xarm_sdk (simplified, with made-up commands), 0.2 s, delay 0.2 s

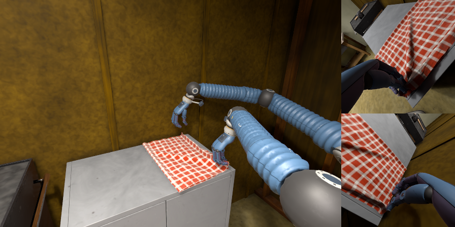R 698 -719 1009, -14 -21 -97, 93 30 -20, 28, tips 15 20 144, 23 63 142, 6 63 142, -11 64 138. L 529 -405 950, -25 -11 -96, -93 -26 27, 0, tips 14 -33 144, 23 -46 143, 6 -48 143, -10 -42 137. Camera 796 334 1455, -2 -94 -33, -100 2 -1
right.set_servo_cartesian([697.8, -718.8, 1008.8, -168.6, 8.9, 109.4])
right.set_gripper_position(203)
right.move_thumb(14.6, 20.2, 144.4)
right.move_index(23.1, 62.7, 142.1)
right.move_middle(6.2, 63.2, 142.3)
right.move_ring(-10.7, 63.8, 137.6)
left.set_servo_cartesian([529.3, -404.8, 950.0, 164.0, -2.0, -73.7])
left.set_gripper_position(0)
left.move_thumb(14.0, -33.4, 143.6)
left.move_index(23.4, -46.5, 143.1)
left.move_middle(5.7, -48.1, 143.3)
left.move_ring(-10.5, -42.1, 137.5)

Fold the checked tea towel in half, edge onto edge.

right.set_servo_cartesian([697.6, -718.9, 1009.0, -168.6, 8.9, 109.4])
right.set_gripper_position(208)
right.move_thumb(14.7, 20.3, 144.4)
right.move_index(23.1, 62.4, 142.1)
right.move_middle(6.3, 63.3, 142.2)
right.move_ring(-10.7, 63.9, 137.5)
left.set_servo_cartesian([528.5, -403.7, 927.6, 161.4, -2.2, -73.6])
left.move_thumb(15.5, -48.8, 141.9)
left.move_index(21.7, -38.0, 138.4)
left.move_middle(5.5, -41.9, 140.0)
left.move_ring(-10.5, -42.4, 137.5)
